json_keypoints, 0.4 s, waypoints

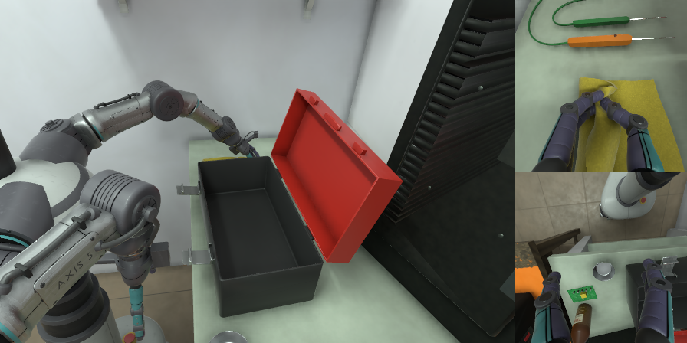R 220 -220 221, 0 0 -100, 0 100 0, 83, tips 0 -50 96, 8 49 97, -8 49 97. L 503 396 33, 66 10 -74, -2 -99 -16, 0, tips 0 4 95, 8 -2 97, -8 -4 96. Camera 300 -511 634, 18 80 -57, 98 -18 6
{"right": {"points": [220.1, -219.6, 340.8, 220.3, -271.2, 220.8, 220.3, -168.0, 220.8], "thumb": [0.0, -49.9, 96.1], "index": [7.6, 49.1, 96.8], "middle": [-7.6, 49.1, 96.8]}, "left": {"points": [423.7, 383.8, 122.4, 503.0, 386.4, 31.8, 503.4, 406.2, 35.0], "thumb": [0.0, 4.4, 95.0], "index": [7.6, -2.5, 97.0], "middle": [-7.6, -3.8, 95.8]}}

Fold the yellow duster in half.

{"right": {"points": [219.9, -219.5, 340.8, 220.1, -271.1, 220.8, 220.1, -167.9, 220.8], "thumb": [0.0, -49.8, 96.1], "index": [7.6, 49.0, 96.9], "middle": [-7.6, 49.0, 96.9]}, "left": {"points": [427.3, 381.1, 118.9, 506.6, 381.8, 28.2, 507.7, 401.5, 31.5], "thumb": [0.0, -23.8, 70.4], "index": [7.6, 22.5, 78.0], "middle": [-7.6, 19.0, 79.8]}}
